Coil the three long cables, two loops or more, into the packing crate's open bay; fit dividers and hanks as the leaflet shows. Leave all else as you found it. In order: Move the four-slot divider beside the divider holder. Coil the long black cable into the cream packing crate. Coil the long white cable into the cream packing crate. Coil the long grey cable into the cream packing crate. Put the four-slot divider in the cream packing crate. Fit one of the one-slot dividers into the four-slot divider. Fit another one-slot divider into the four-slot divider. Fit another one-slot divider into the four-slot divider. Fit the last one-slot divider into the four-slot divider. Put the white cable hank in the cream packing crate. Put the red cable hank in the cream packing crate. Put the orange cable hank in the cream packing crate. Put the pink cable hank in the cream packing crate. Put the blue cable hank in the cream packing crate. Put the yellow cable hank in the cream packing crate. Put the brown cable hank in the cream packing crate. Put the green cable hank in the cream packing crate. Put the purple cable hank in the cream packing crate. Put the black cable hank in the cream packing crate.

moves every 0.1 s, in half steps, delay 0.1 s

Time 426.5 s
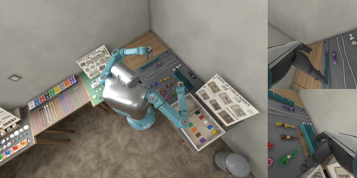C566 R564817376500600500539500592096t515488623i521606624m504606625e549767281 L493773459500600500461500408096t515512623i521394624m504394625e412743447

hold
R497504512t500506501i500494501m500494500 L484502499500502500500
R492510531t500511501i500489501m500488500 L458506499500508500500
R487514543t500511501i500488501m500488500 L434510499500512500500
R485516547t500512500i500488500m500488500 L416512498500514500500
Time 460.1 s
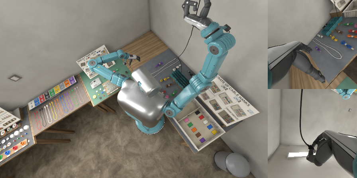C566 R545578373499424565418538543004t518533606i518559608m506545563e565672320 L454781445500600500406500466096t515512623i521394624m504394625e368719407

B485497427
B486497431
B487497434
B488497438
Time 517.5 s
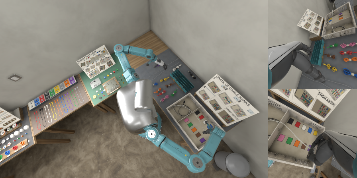C566 R601802263450586489584551520000t518535607i519554608m507545563e554730213 L518781420500600500404500527096t515512623i521394624m504394625e425719439

R382538501484536553500e502516502
R385532512482536551500e507518508
R392528526480538550500e513520517
R398526538480538550500e518522525
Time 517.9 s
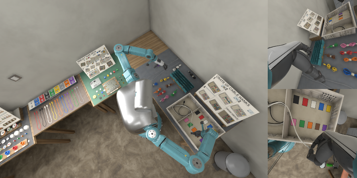C566 R572811260418557501557582489000t518535607i519554608m507545563e554733212 L518781420500600500404500527096t515512623i521394624m504394625e425719440

R405520549477536548500
R412518557475534546500
R422514564475534542500
R431510571475534540500
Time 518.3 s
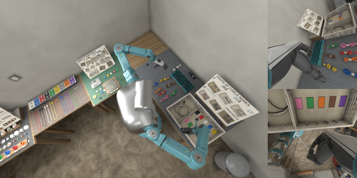C566 R551814271406527518520591464000t518535607i519554608m507545563e558739219 L518781420500600500404500527096t515512623i521394624m504394625e425719439

R444506578475532536500e524530556
R454504586474532534500
R471502590474530530500e516542557
R487502593474530528500e510548555
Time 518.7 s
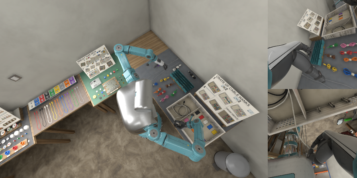C566 R538815288408507537484583446000t518535607i519554608m507545563e563746230 L518781420500600500404500527096t515512623i521394624m504394625e425719440

R503502592474530524500t499505497e508542560
R515502591476530522500e502542558
R524502586477530518500e500544554
R534502582477528516500e494546551
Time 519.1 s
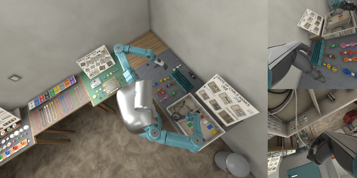C566 R537815306416500554461568438000t518535607i519554608m507545563e564755243 L518781420500600500404500527096t515512623i521394624m504394625e425719440

R539504573477528514500e491546547
R543506567477528512500e489540545
R544510559477528510500e491530545
R542512553477526508500e489524543
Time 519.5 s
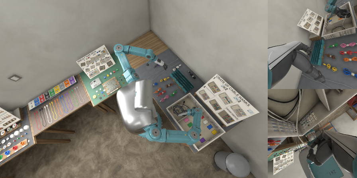C566 R547816325430503571439549438000t518535607i519554608m507545563e563764253 L518781420500600500404500527096t515512623i521394624m504394625e425719439

R540516549476526504500
R537518545476526502500
R535522542478526500500
R535526538478526498500i501496498
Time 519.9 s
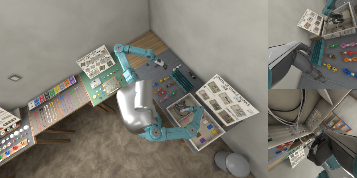C566 R556819336444514582426536443000t517535607i519554608m507545563e561768263 L518781420500600500404500527096t515512623i521394624m504394625e425719440

R535528534476526496500t500503499i500497499
R534532528475524492500t500502499i500498499m500500501
R534534524475524490500m500499503
R533538518475524488500
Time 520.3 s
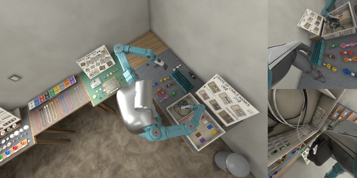C566 R563826344460530587417529452000t517535607i519554608m507545563e560768270 L518781420500600500404500527096t515512623i521394624m504394625e425719440

R531542514475524486500m500500503
R531544508473522484500m500500502
R529544506473520482500
R526546502472518480500t501503499i501497498
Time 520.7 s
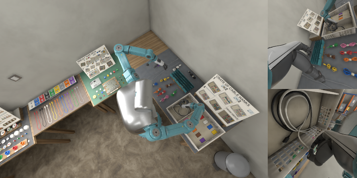C566 R571836347479549585413529461000t517535607i519554608m507544567e559768273 L518781420500600500404500527096t515512623i521394624m504394625e425719440

R524550498474516478500t500503499
R524552496474514478500
R516536497483508483500
hold
